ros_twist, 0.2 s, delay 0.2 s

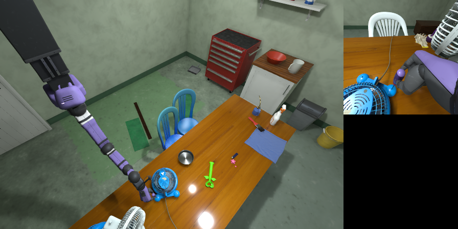R 640 79 959, 13 46 -88, 82 -55 -17, 1, tips 8 30 120, 17 61 122, 7 32 70, -8 28 64, -17 31 56. Base. Camera 967 -40 2238, -48 44 -76, 68 73 0

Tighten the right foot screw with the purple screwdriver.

twist: {linear: {x: 0.012, y: 0.002, z: 0.007}, angular: {x: 0.04, y: -0.10, z: 0.60}}
gripper: {position: 0.000}
thumb: {thumb_x: -0.005, thumb_y: -0.018, thumb_z: 0.011}
index: {index_x: -0.005, index_y: 0.024, index_z: 0.009}
middle: {middle_x: 0.000, middle_y: 0.000, middle_z: 0.000}
ring: {ring_x: 0.000, ring_y: 0.000, ring_z: 0.000}
little: {little_x: 0.000, little_y: 0.000, little_z: 0.000}
cmd_vel: {linear: {x: 0.000, y: 0.000}, angular: {z: 0.00}}
